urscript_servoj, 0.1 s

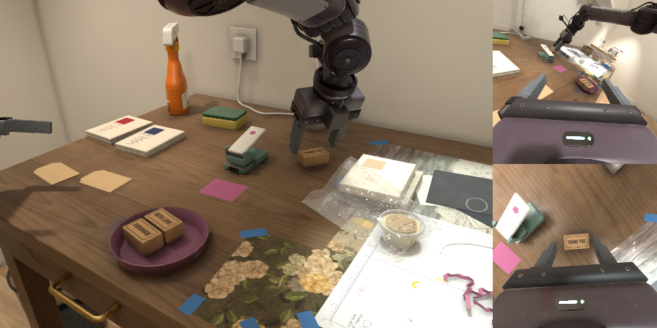R joints 87 15 -120 25 -48 39 -115, 731 -226 800, 24 32 -92, 80 -60 0, 71. L joints -38 60 -3 129 -10 23 -123, 380 111 885, 52 -85 -7, -78 -51 36, 110. Torso joints 651. Camera 93 -513 1107, 73 51 -45, 56 -83 -3
servoj([1.5139, 0.2661, -2.1029, 0.4418, -0.8445, 0.6778, -2.0007]) # right
rq_move(90) # right
servoj([-0.6701, 1.0532, -0.0605, 2.2506, -0.1739, 0.3989, -2.1438]) # left
rq_move(0) # left
set_torso([0.651])

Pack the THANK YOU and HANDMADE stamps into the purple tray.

servoj([1.4683, 0.1895, -2.1883, 0.3108, -0.7829, 0.7686, -1.9575]) # right
